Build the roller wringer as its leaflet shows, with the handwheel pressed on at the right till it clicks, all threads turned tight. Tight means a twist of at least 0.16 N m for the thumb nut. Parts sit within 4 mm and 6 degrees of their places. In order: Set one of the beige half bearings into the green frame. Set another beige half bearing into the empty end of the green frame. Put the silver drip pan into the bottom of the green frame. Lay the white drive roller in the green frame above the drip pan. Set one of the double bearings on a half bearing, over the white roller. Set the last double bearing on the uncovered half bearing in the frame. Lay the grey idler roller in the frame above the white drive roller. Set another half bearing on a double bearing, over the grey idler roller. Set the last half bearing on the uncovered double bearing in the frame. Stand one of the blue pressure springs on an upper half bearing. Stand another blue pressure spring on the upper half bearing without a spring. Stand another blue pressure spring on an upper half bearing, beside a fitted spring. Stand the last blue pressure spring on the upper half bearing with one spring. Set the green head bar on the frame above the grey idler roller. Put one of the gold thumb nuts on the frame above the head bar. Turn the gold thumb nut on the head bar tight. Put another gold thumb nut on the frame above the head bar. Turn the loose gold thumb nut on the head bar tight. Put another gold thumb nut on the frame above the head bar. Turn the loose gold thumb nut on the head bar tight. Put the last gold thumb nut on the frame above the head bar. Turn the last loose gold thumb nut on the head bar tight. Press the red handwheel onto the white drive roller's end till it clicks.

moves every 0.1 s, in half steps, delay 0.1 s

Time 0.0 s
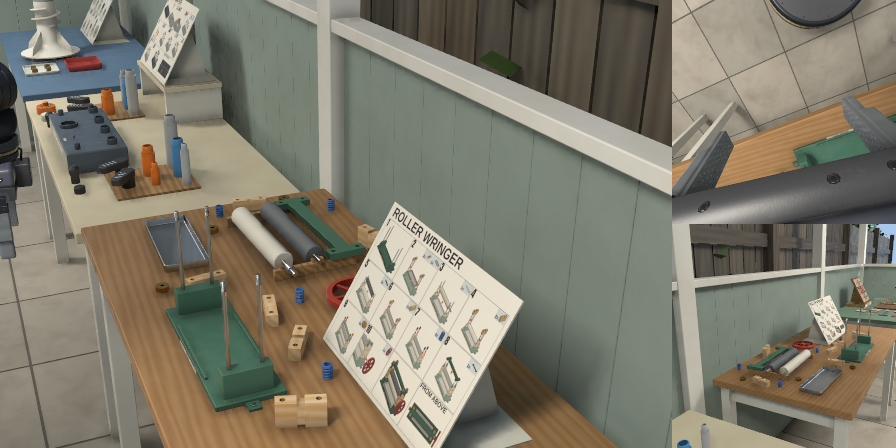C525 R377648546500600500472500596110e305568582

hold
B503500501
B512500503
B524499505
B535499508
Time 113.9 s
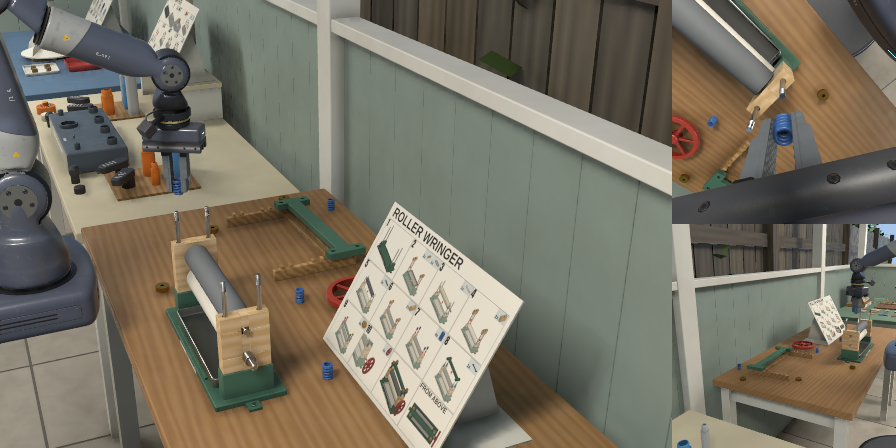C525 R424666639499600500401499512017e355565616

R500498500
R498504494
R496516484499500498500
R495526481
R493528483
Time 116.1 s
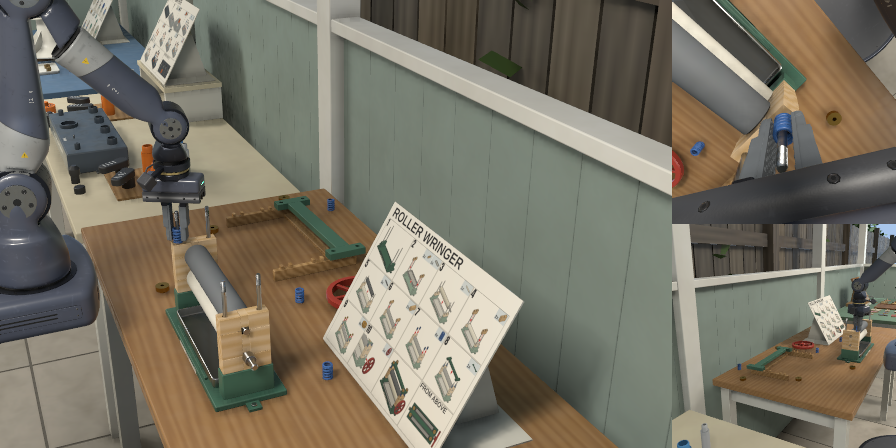C525 R422690635500600499401500512020e371567621

hold
hold
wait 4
R500502500
hold
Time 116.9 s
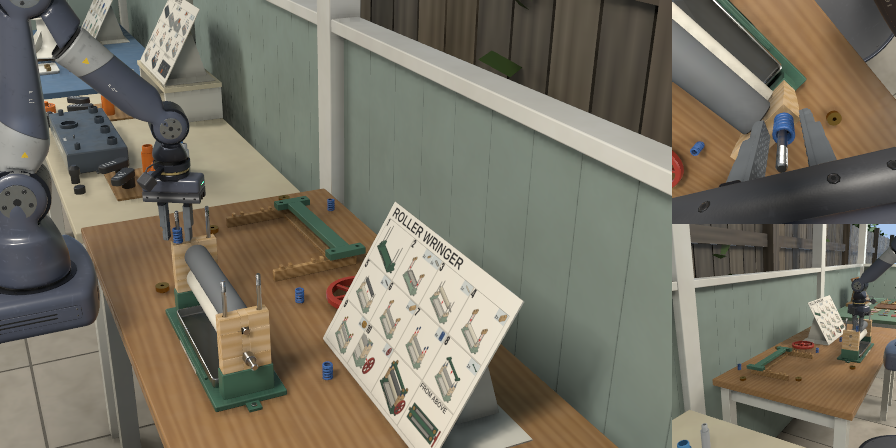C525 R422690636500600499401500512032e371567621

hold
hold
R500484500500500500504
R502464499
R506440500
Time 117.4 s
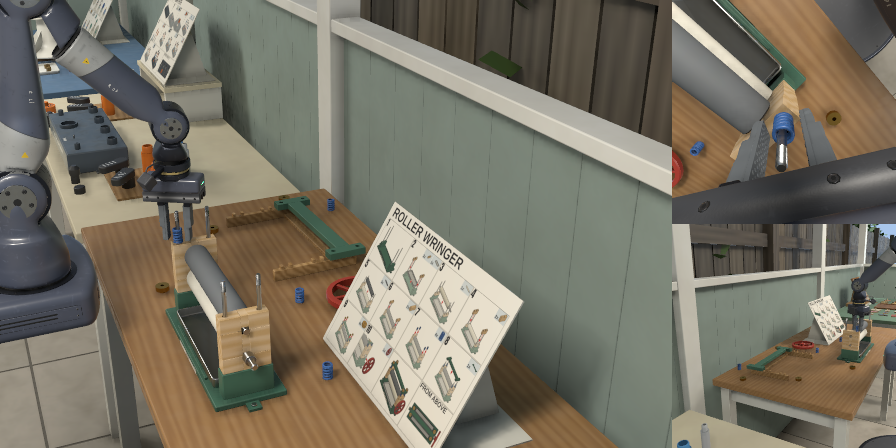C525 R422687636500600499401500512036e368566620

R513420501
R529410508500502500500
R550410513500504500500
R576434520501504502500
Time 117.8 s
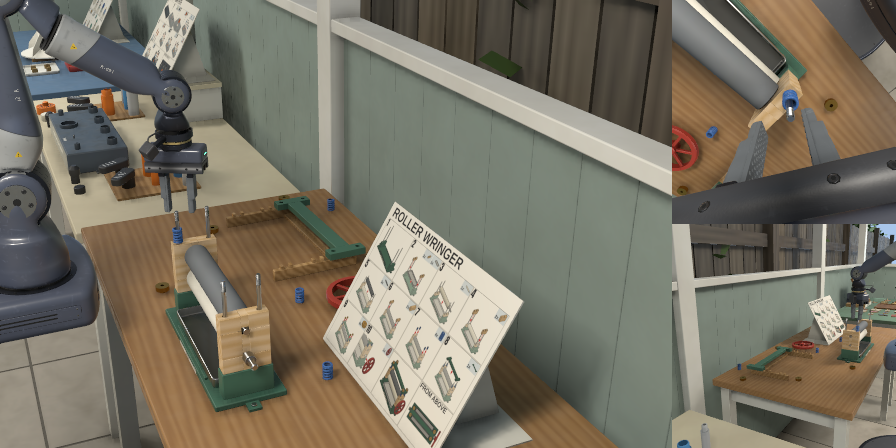C525 R427670637500600499401500513036e360566618

R597468524501506502500
R604512524500506500500
R597546522500504500500
R586572522502504499500
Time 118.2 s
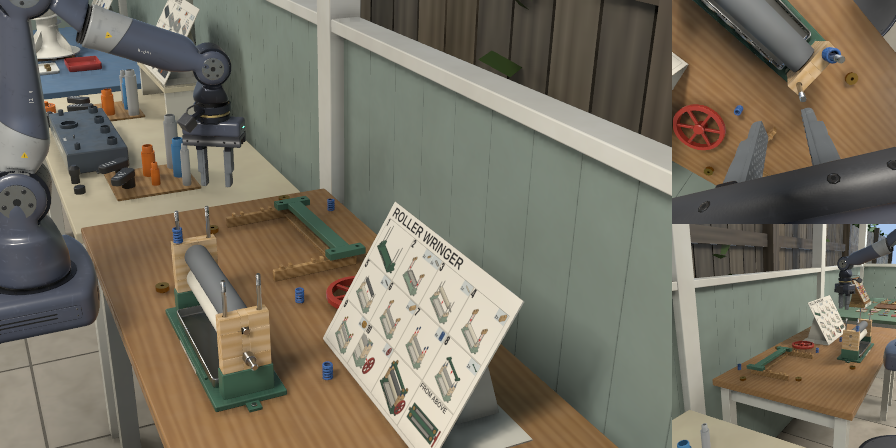C525 R447666642499600499401499517036e380569623

R576586520501506497500
R569594516501506497500
R563596514501506497500
R559598514
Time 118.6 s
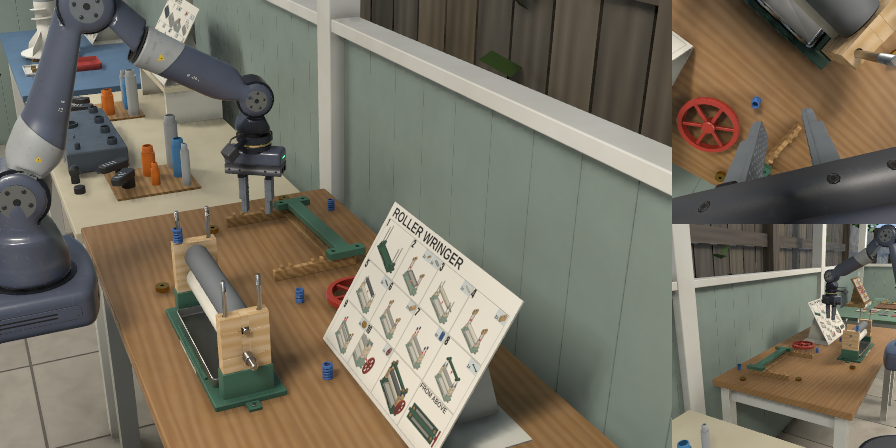C525 R464685646499600500402499521036e401579629

R555598515500504500500
R550592513500504500500
R542578509501504497500
R530556505
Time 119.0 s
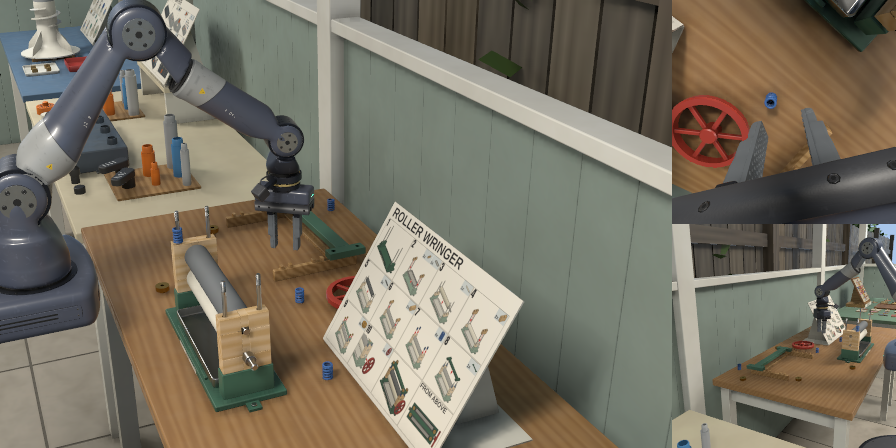C525 R476705649499600500403499523036e418592633

R519534504
R507516502
hold
hold
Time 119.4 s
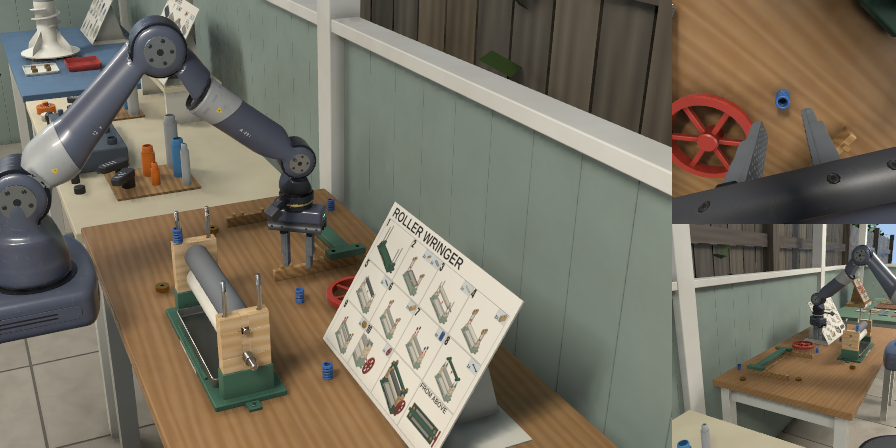C525 R480711650500600500403500524036e421595634

hold
R499498498
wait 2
R497496499
hold
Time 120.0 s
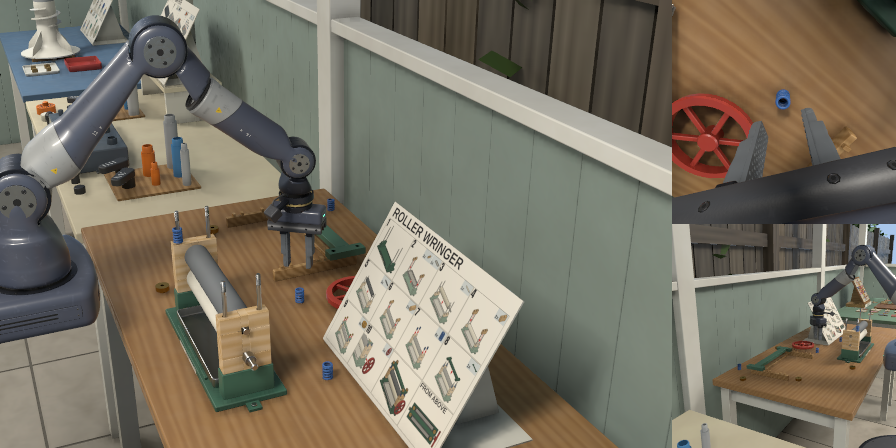C525 R480711650500600500403500524036e421595634

hold
hold
R499512498500502500500
R501528497
R502546499
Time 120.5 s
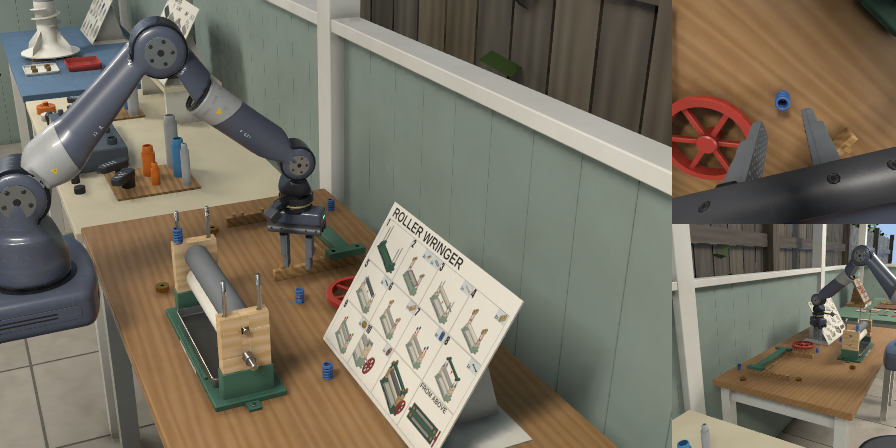C525 R480714650500600500403500525036e423597634

R500558500
R499560498
R499552498
R497538499
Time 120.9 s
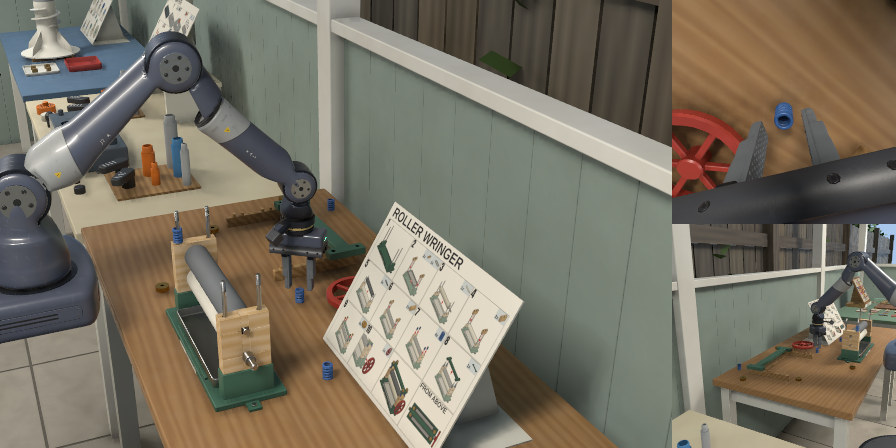C525 R481727650500600500403500525036e428604636

R497526499
R497514499
hold
hold
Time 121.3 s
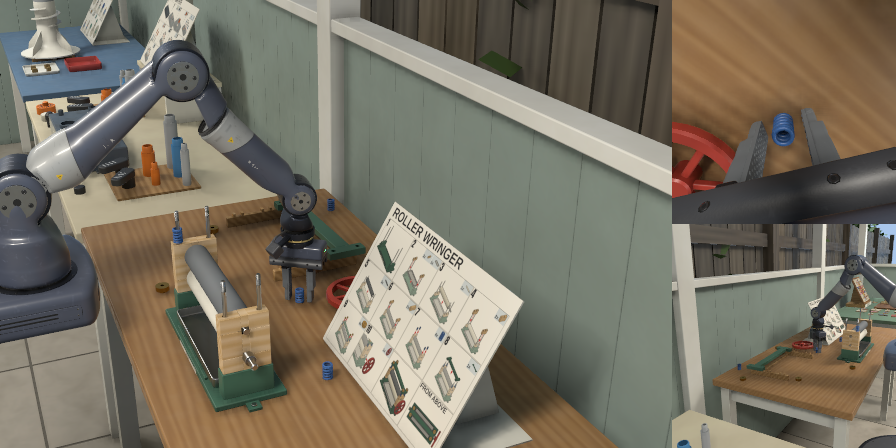C525 R481731650500600500403500525036e430607636

hold
R499498498500500500464
hold
hold
hold
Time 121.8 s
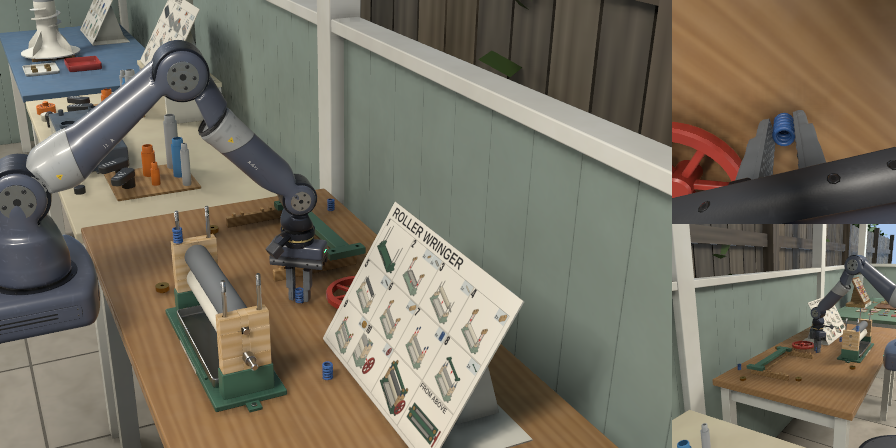C525 R481731650500600500403500525019e430607636

hold
hold
R497488499
R499472498
R497450486
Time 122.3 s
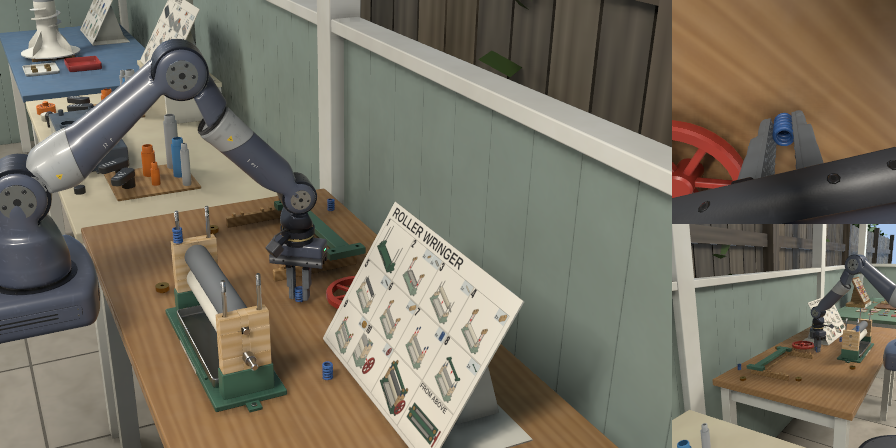C525 R481728650500600500403500525018e429605636

R490432468500498500500
R480422443
R474426418501496502500
R470432402501496502500
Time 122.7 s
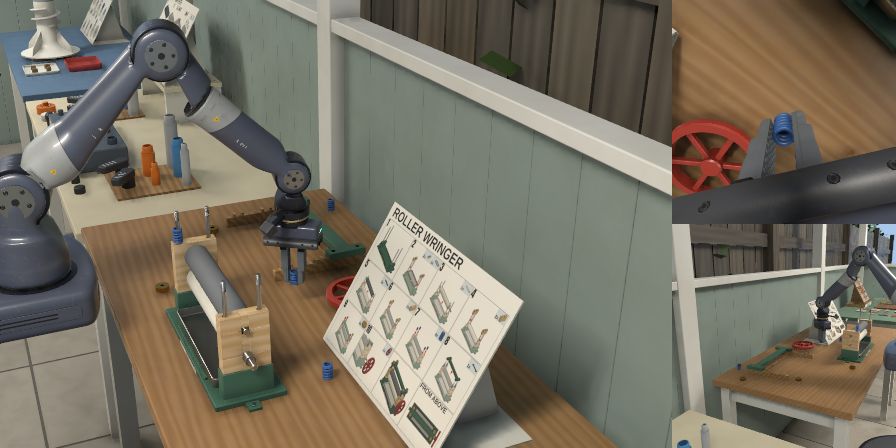C525 R477713638500600500403500523018e420593628

R469434398498496501500
R468434401498494501500
R468434401
R468434396500496500500
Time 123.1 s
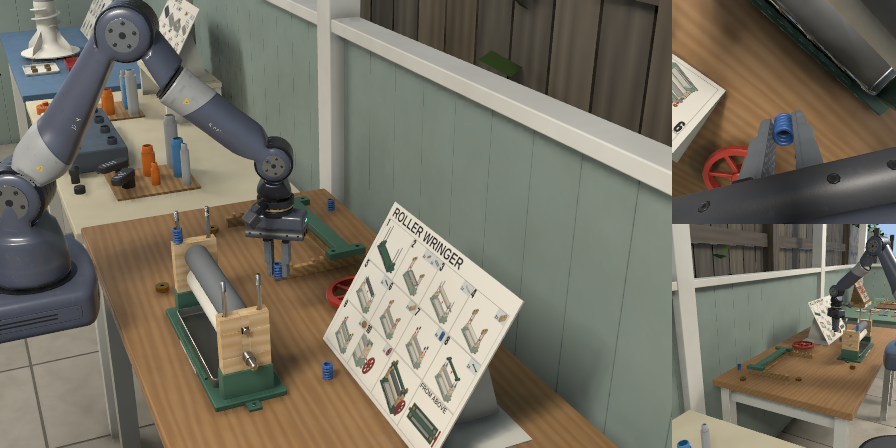C525 R470698616500600500402500520018e409582616

R470436400498494501500
R470434400
R469432398498496501500
R469434398500494500500
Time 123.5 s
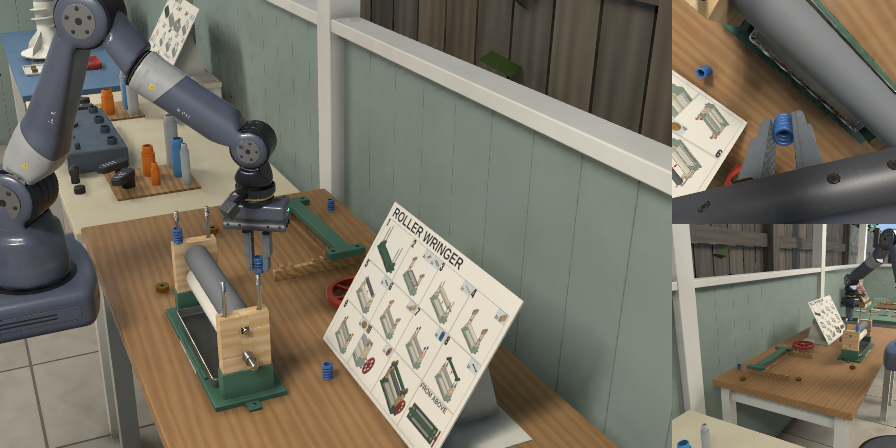C525 R463684594500600500401500516018e397576608

R469434398
R472438406498496501500
R475444413498496501500
R479456431
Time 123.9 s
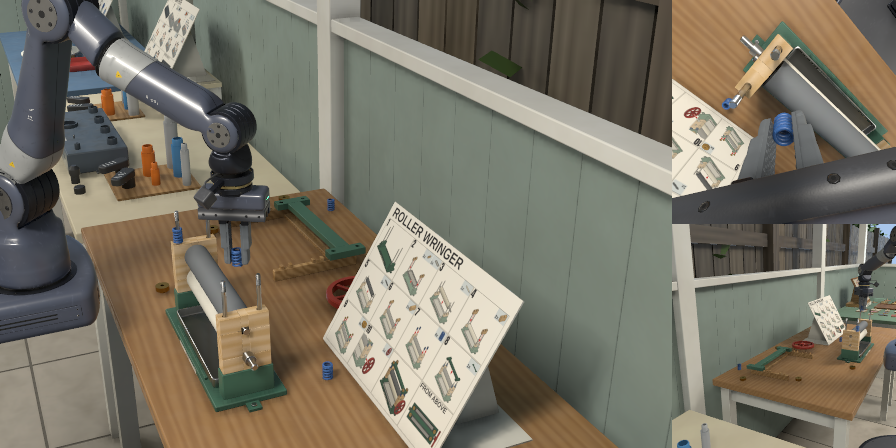C525 R457670573500600500401500513018e389573602

R486470452498498501500
R492482475
R496492491
hold
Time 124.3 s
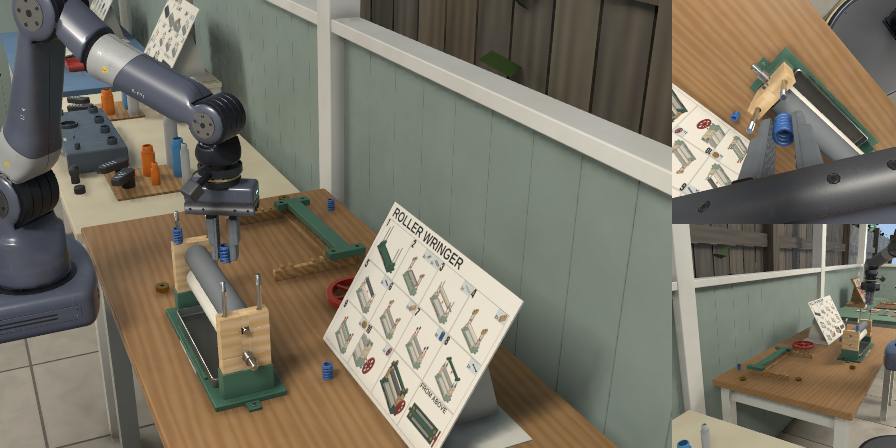C525 R455666566500600500401500512018e387572601

hold
hold
R500500500
hold
R501500502
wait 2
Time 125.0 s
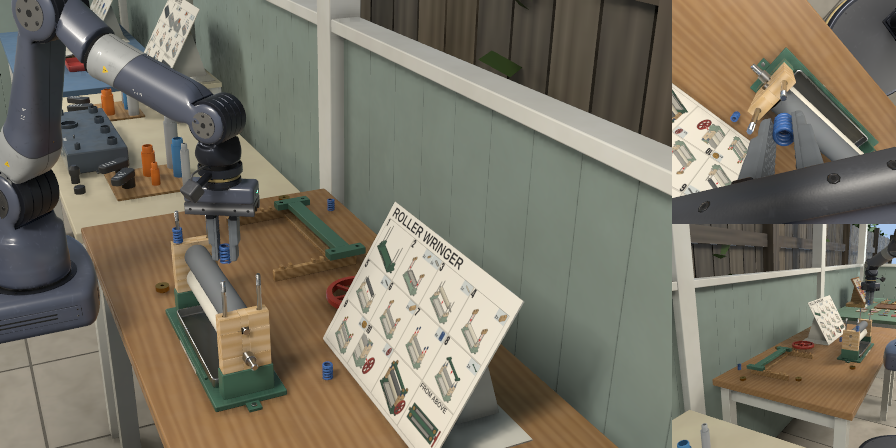C525 R455666567500600499401500512018e387572601

hold
R495512491
R491524482
R493528483
R496524491
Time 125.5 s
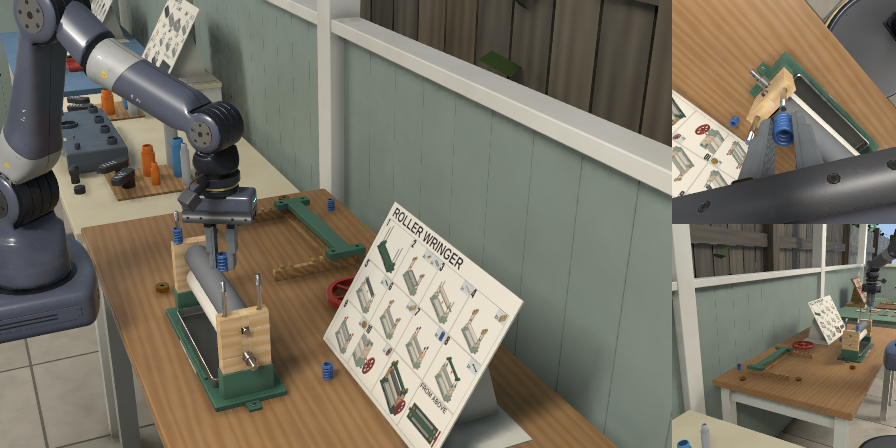C525 R454670564500600500401500512018e388573599

R499520496498500501500
R497516499
R498516501
R500520500
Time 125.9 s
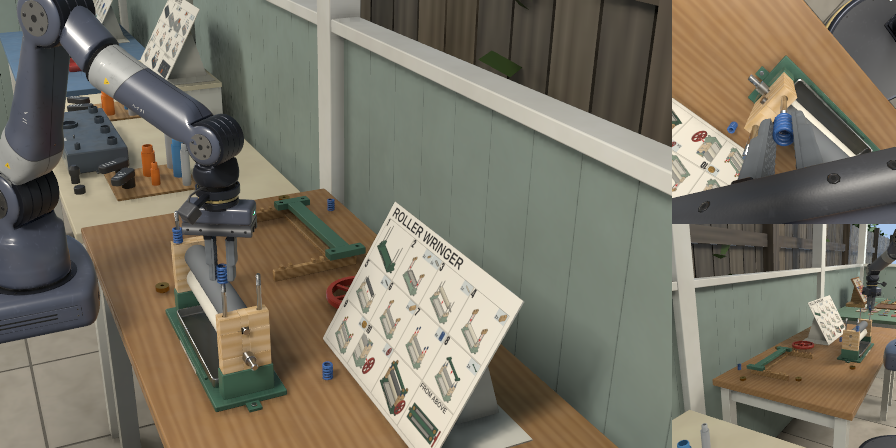C525 R453674563500600499401500512018e390574598

R500534500
R498546501
R498550501
R498546501
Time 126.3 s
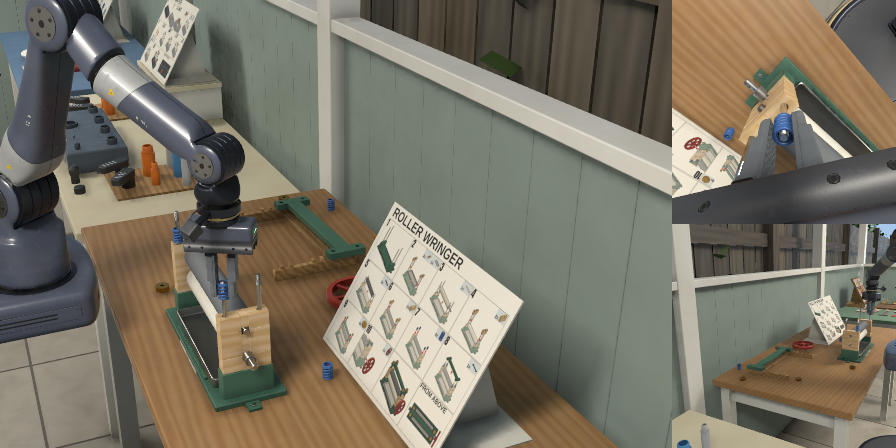C525 R454684563499600499401499512018e394576596

R498534501
R498524501
R500512500
hold
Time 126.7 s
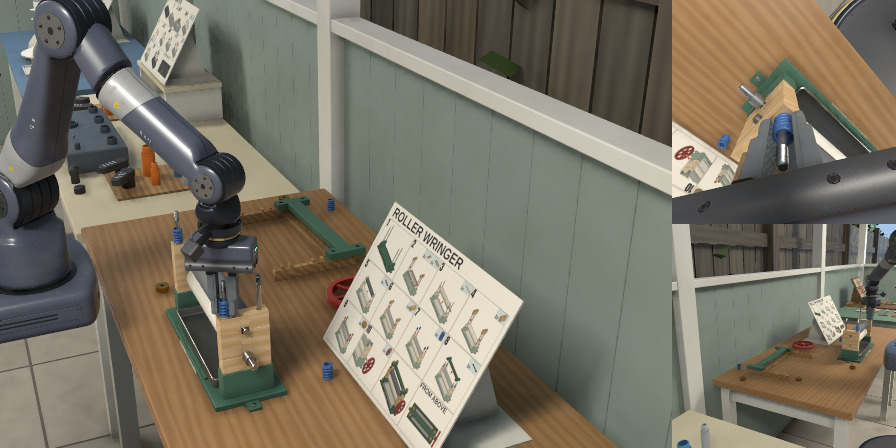C525 R453689563500600499401500512018e397578595

hold
R500502500500500500514
hold
R498502501
hold
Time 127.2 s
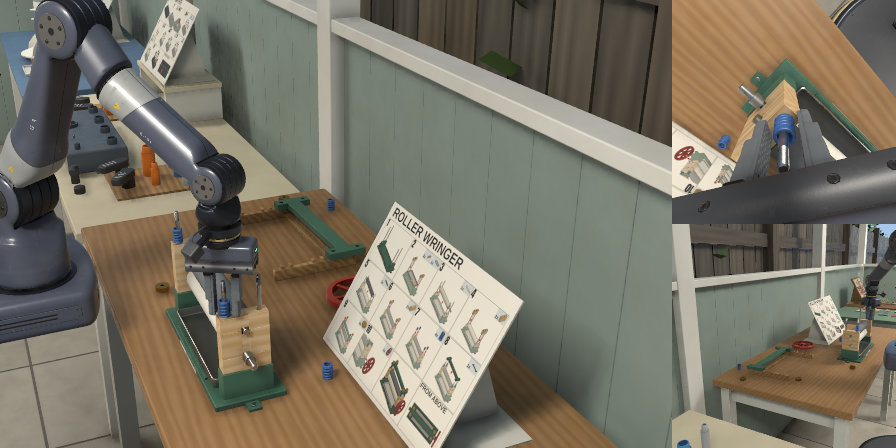C525 R454690563499600499401500512032e397578595

hold
R500498500
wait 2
R500482500500500500504
R500464500
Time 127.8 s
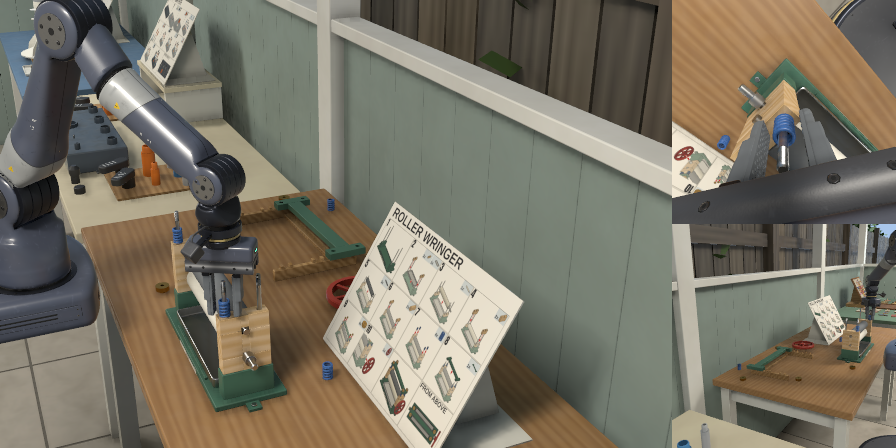C525 R454688563499600499401500512036e396578595

R506440504
R518422508
R540412514500502500500
R561416524500504500500
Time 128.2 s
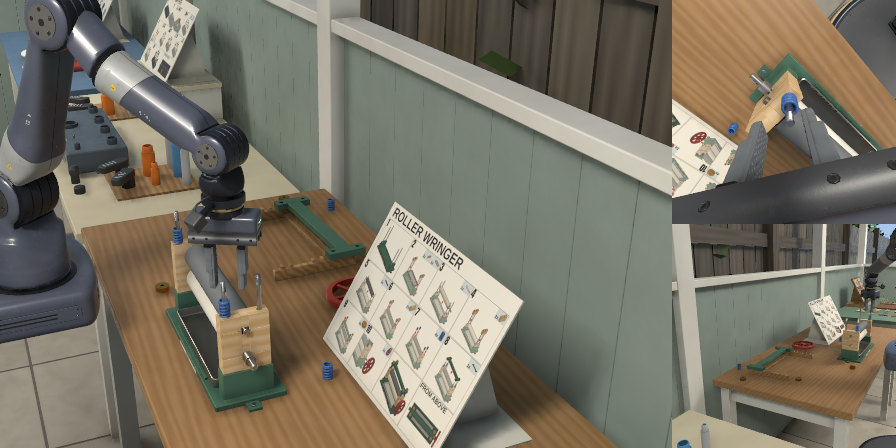C525 R458672565500600499401500513036e392575599

R577446532502506499500
R585482536
R579536532500504500500
R564580527500506500500
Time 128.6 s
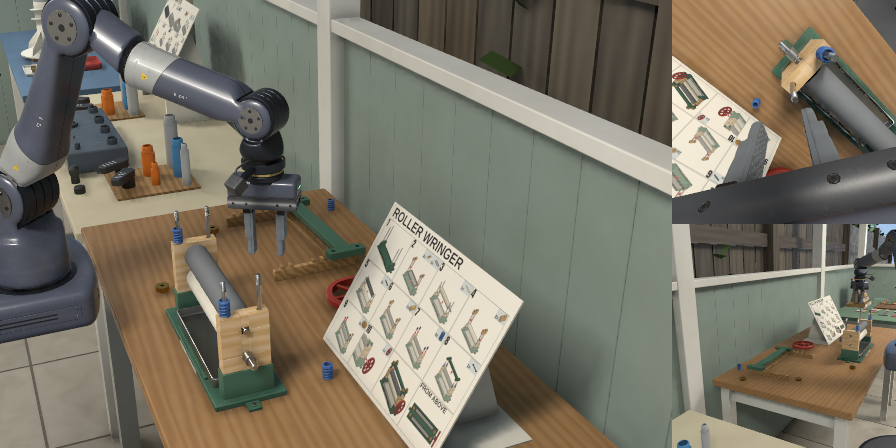C525 R475668572500600499401500516036e402580599

R554600522502506499500
R548604520
R544608519499504498500
R542604520499506498500
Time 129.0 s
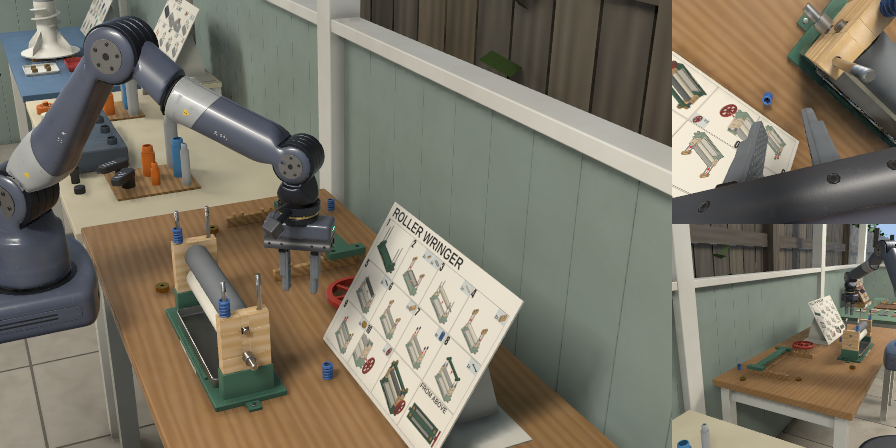C525 R487691576499600500402499520036e417592598

R539596517
R534582515501502497500
R521558511501502497500
R513536506
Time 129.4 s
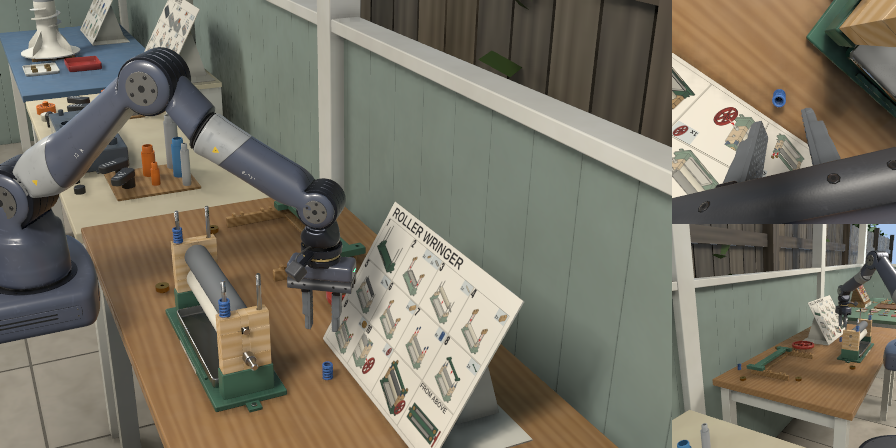C525 R495709579500600500402500522036e427603597

R505516502500502500500
hold
hold
hold
hold
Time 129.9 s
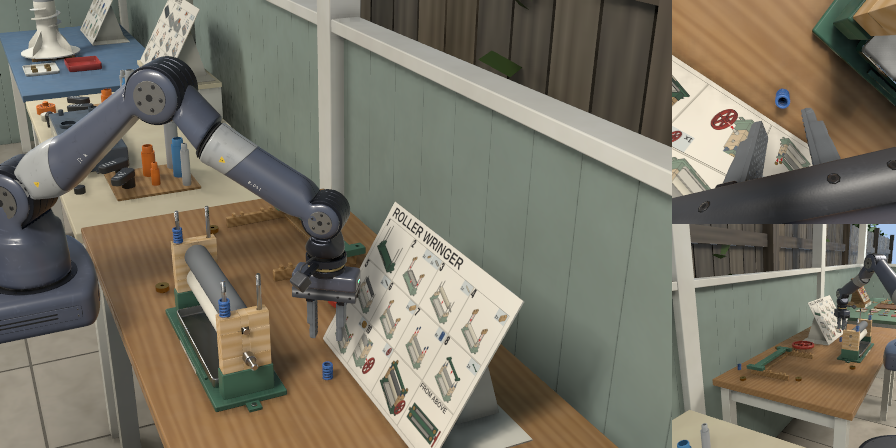C525 R495711580500600500403500523036e429605597

hold
R496498501
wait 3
R499510498
R499526498
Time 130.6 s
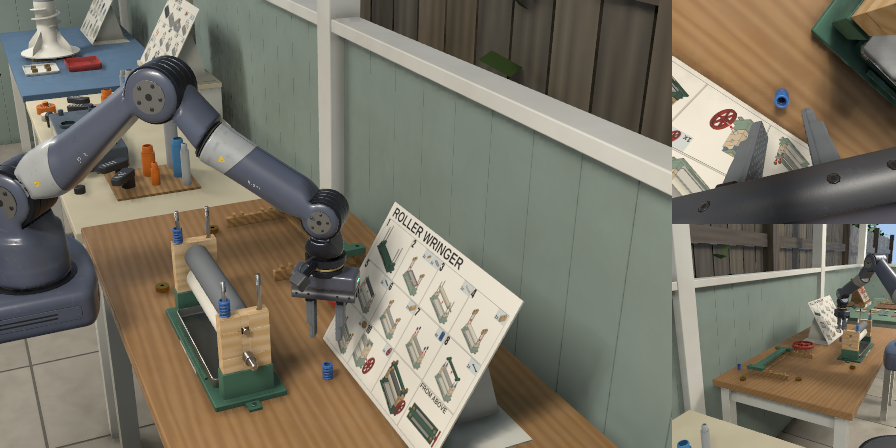C525 R495712580500600500403500523036e429605597

R499546498
R500560500
R500560500
R498550501
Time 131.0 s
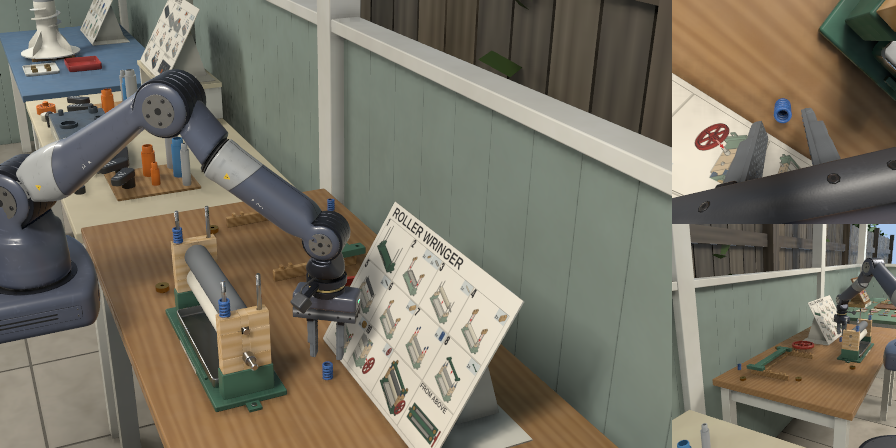C525 R496724580499600500403499523036e433612596

R497538499
R497526499
R498514501
hold
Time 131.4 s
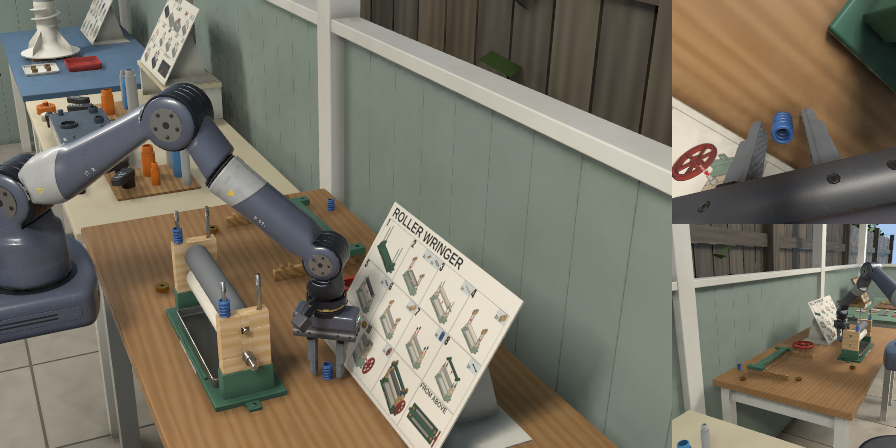C525 R496731579499600500403499523036e435616596

hold
hold
R497498499499500498464
hold
hold
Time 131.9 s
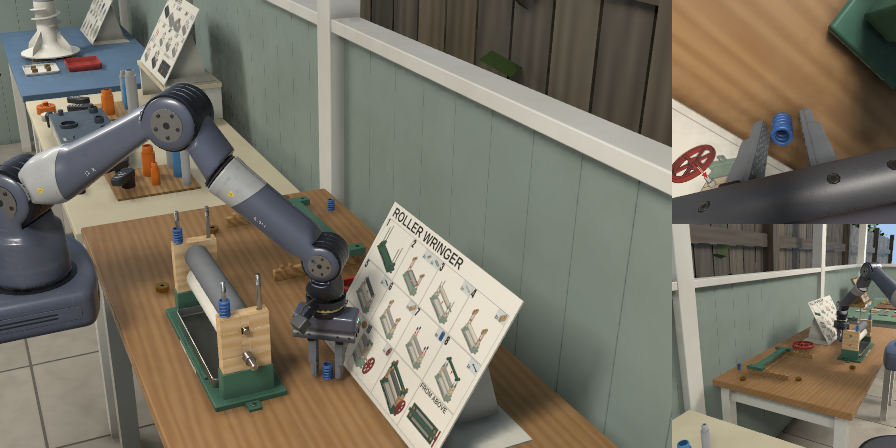C525 R496730579500600500403500523024e435616596

hold
hold
hold
R498488501
R498472501
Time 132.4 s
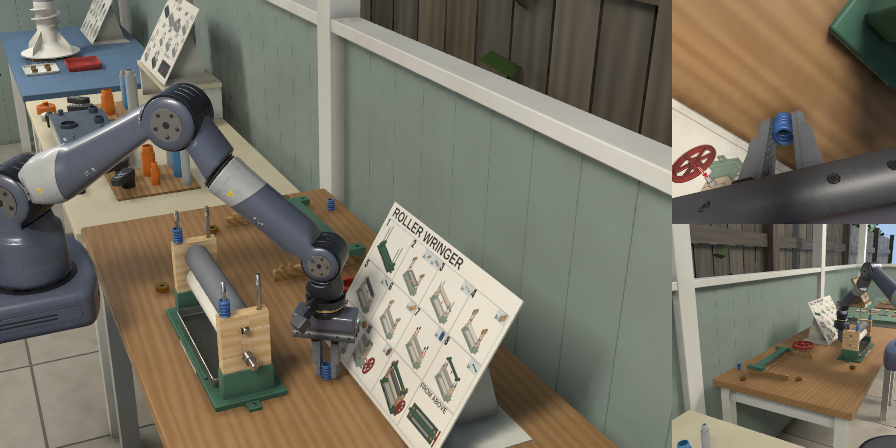C525 R495730579500600500403500523018e435615596

R493448498500502500500
R485424495501506502500
R473404491501512502500
R459394488500518500500
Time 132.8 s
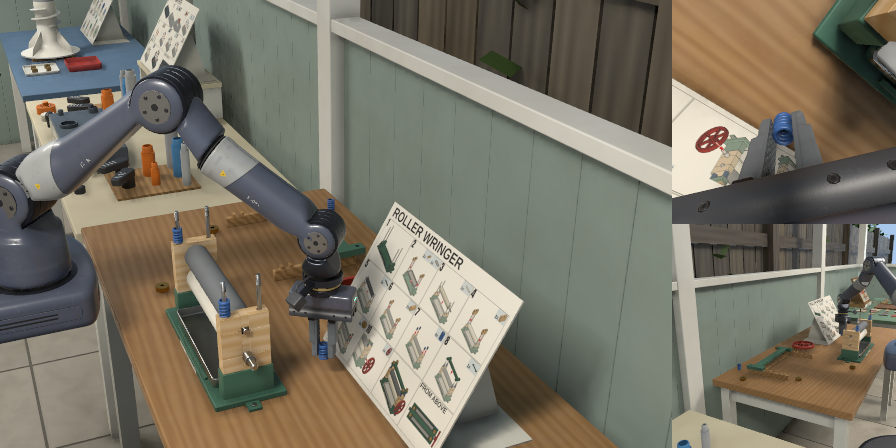C525 R492714579500600500404500528018e428605596

R451388485500522500500
R449388484500524500500
R447388484501524502500
R447390484501524502500
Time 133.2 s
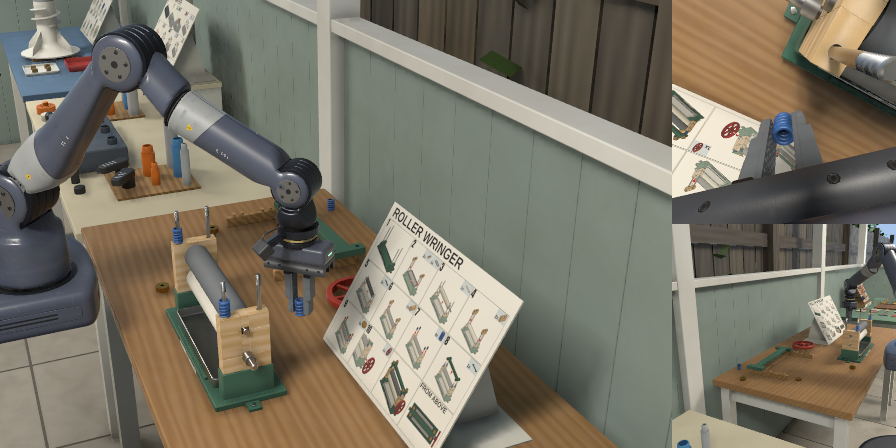C525 R481690575501600500410501544018e413588598

R449394485501522502500
R456404485500520500500
R465424488500518500500
R476448492501512502500
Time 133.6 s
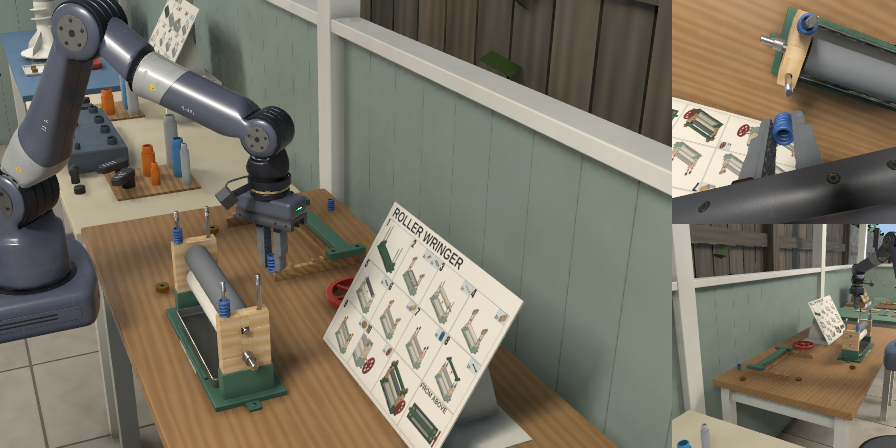C525 R472670572501600500418501557018e400578600

R486470497501506502500
R493486498
hold
R500500500
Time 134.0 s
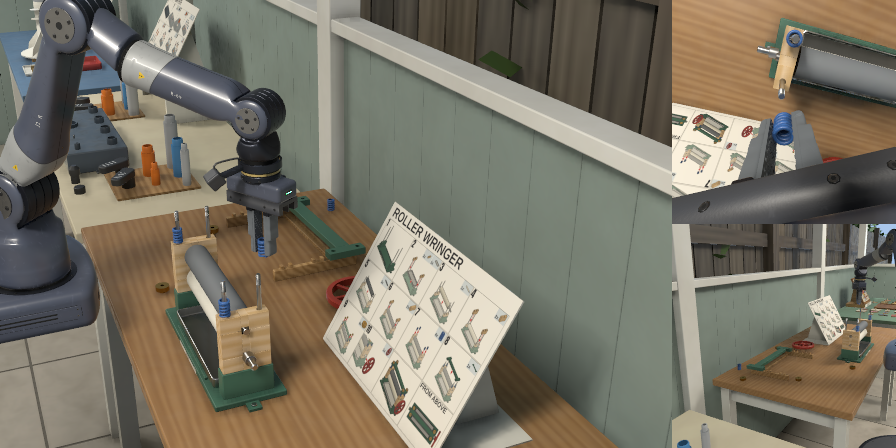C525 R470666572500600500420500560018e397577600

hold
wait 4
R492510495
R484522487498500501500
R486526486
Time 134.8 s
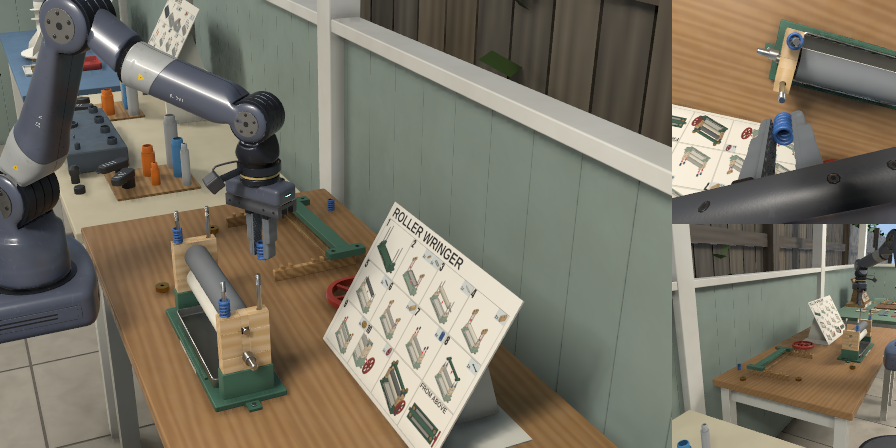C525 R468668570500600500420500560018e397577600

R490524491
R494520496
R497516499
R498516501
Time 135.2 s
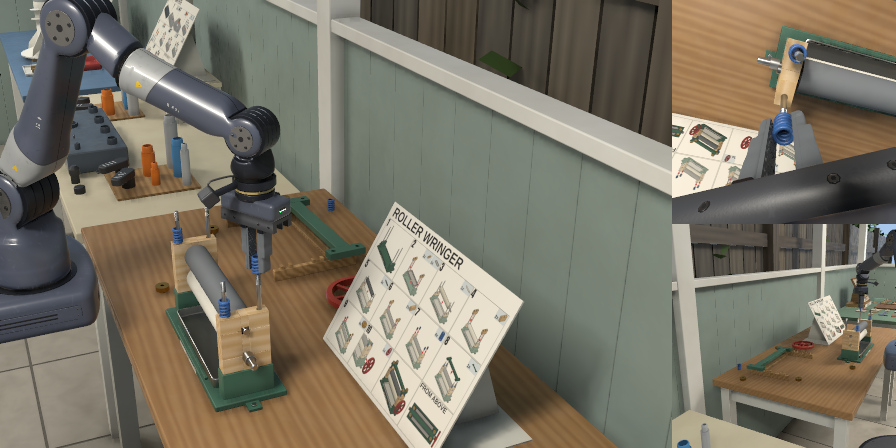C525 R467673569499600500420500560018e398578599

R498520501
R498532501
R500546500
R498550501
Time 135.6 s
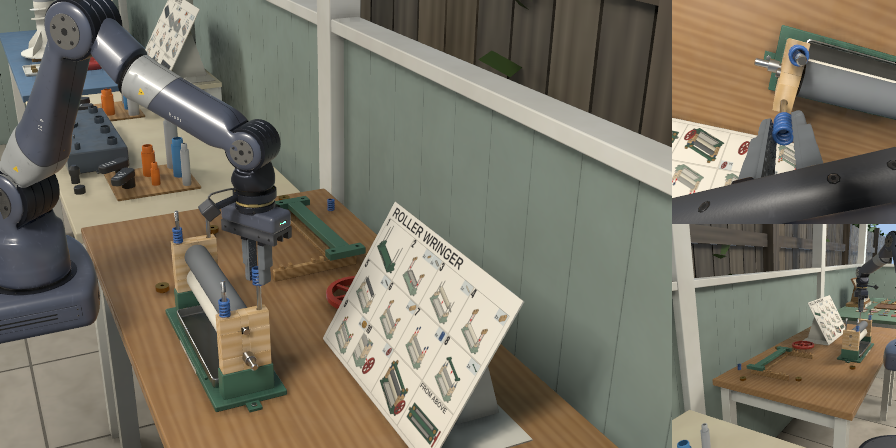C525 R467680569499600500420500560018e401580598

R498546501
R498536501
R498524501
R500510500
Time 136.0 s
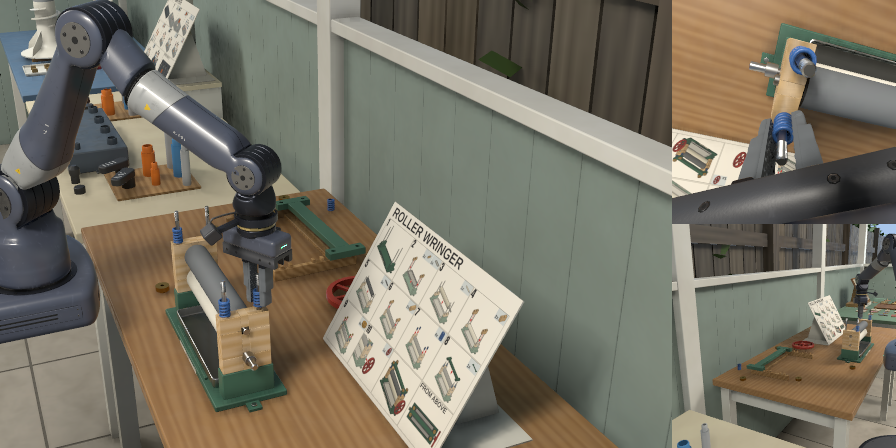C525 R467689569499600499420500560018e404582596

R500502500
hold
hold
R498500501500500500514
hold
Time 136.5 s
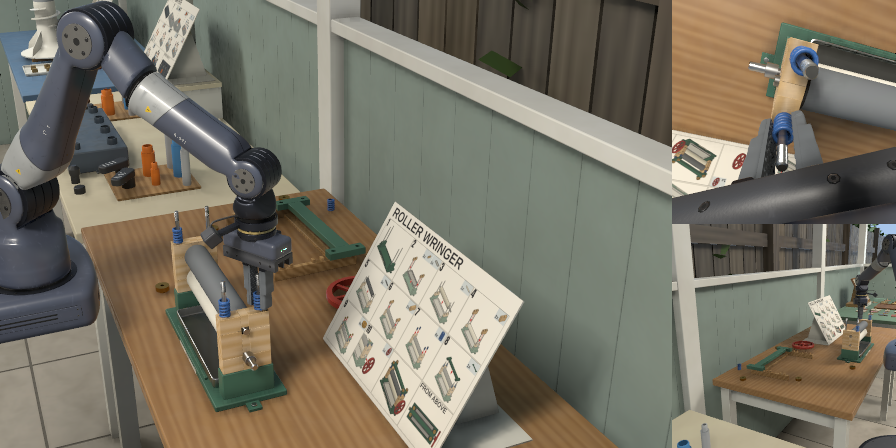C525 R467689569499600500420500560023e405582596

hold
hold
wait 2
R500482500499500498504
R501464502
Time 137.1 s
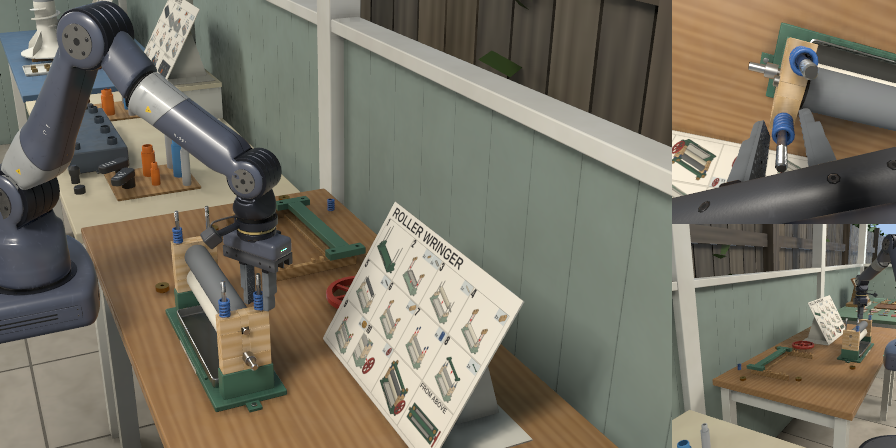C525 R467688569500600499420500560035e404582596

R503448518
R508446542504500499500
R518470574507502495500
R524502600507502495500
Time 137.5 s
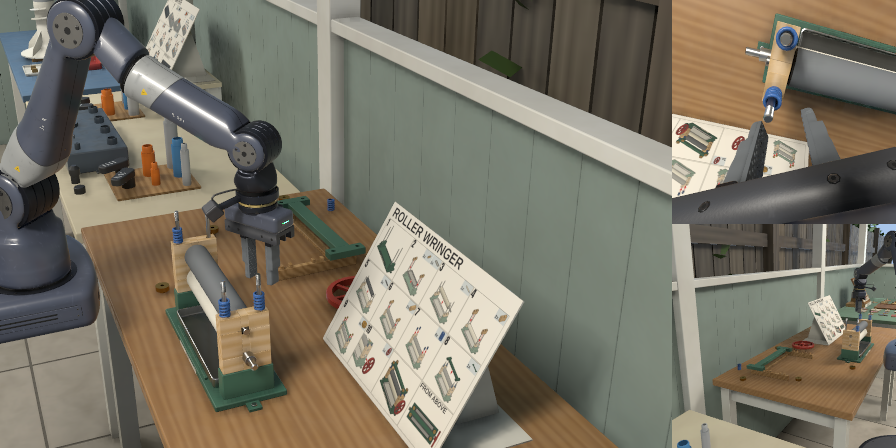C525 R470679579502600502420501560036e400578601

R526518612509502495500
R528520616510502494500
R527520614509502495500
R525520615508502493500
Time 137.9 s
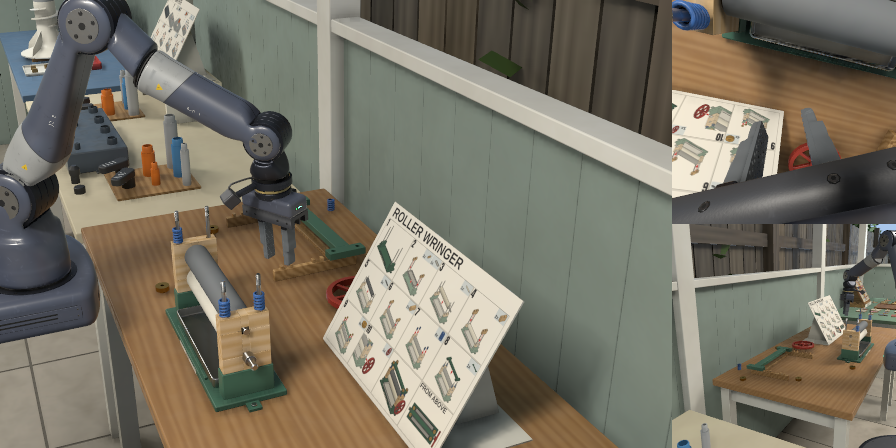C525 R476683603506600507421500561036e403579609

R527520614510502492500
R527520614510502494500
R526518612509500495500
R526518612508500493500
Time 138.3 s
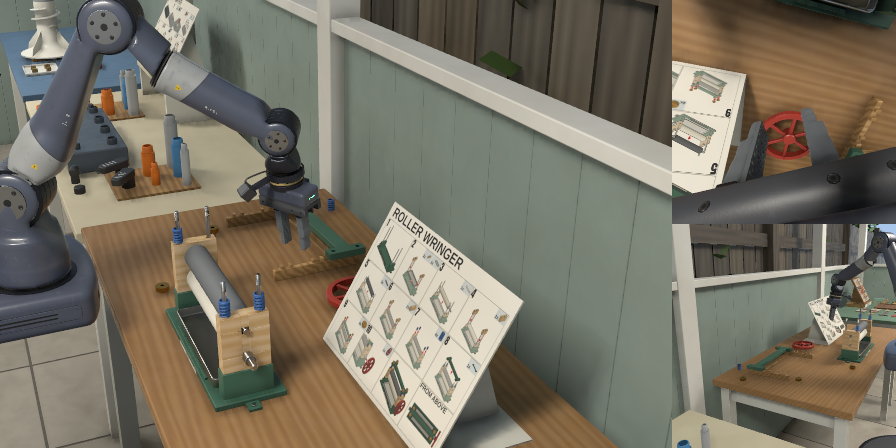C525 R482687628511599513422500562036e407581618

R527522614510502492500
R528522609510502492500
R526522612510502492500
R526522612510502492500
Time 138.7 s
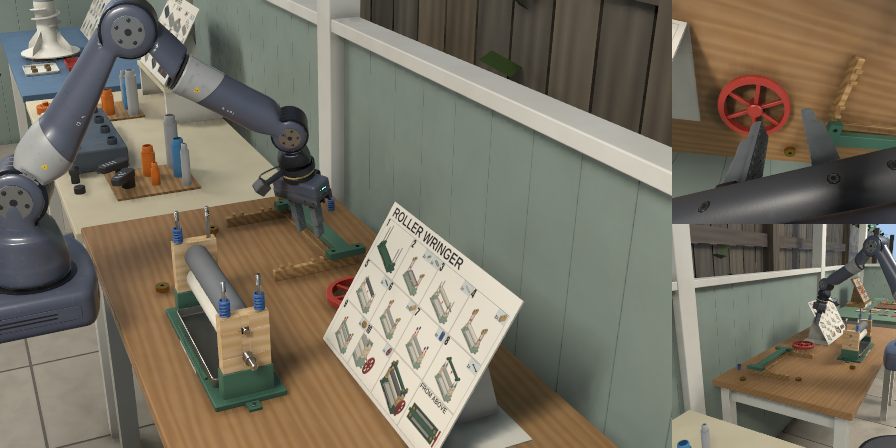C525 R488692653516597519423500563036e413586628

R526522612510502492500
R528524609508502493500
R528524611508502493500
R528524609510502494500
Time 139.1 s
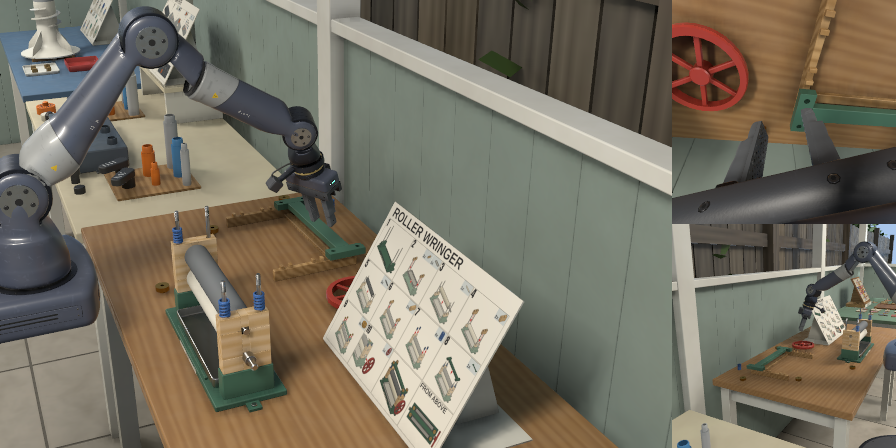C525 R495698678521595524424501565036e418594640

R526526612510500492500
R526526610510500492500
R528526609510502492500
R529524607510502492500
